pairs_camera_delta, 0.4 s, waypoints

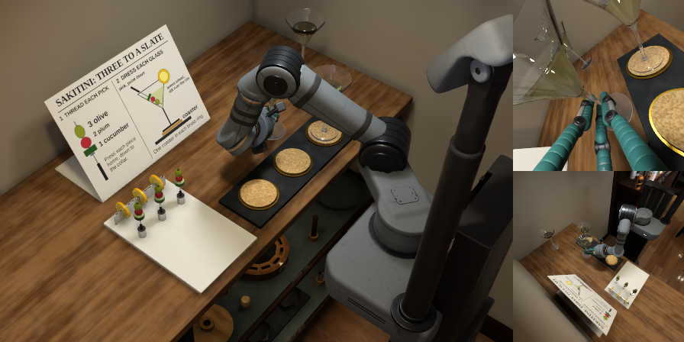R 39 -155 1909, 30 -25 92, 93 27 -23, 15. Camera 1369, 1 -69 -73

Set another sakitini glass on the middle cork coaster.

position x=+45 y=+51 z=-55 rotation rx=-0.3 ry=+7.0 rz=+6.5 grip=-5
